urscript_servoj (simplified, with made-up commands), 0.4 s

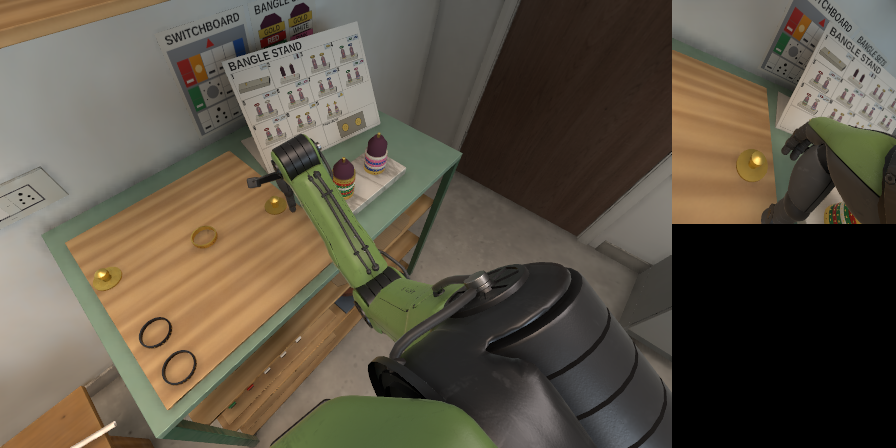R joints 24 12 102 -89 18, 584 -253 76, 2 0 -100, 95 -32 2, 74, tips 15 2 125, 21 91 126, 4 91 126, -12 92 122. Torso joints 659. Base. Head -37 53. Camera 109 -45 626, 48 -36 -80, -60 -80 0
servoj([0.4110, 0.2032, 1.7819, -1.5618, 0.3093])
rq_move(58)
set_thumb([0.015, 0.002, 0.125])
set_index([0.021, 0.091, 0.126])
set_middle([0.004, 0.091, 0.126])
set_ring([-0.012, 0.092, 0.122])
set_torso([0.659])
set_base([0.000, 0.000, 0.0000])
set_head([-0.6383, 0.9270])

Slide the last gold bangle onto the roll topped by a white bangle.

servoj([0.4120, 0.1993, 1.7835, -1.5643, 0.3087])
set_middle([0.004, 0.091, 0.125])
set_base([0.000, 0.000, 0.1546])
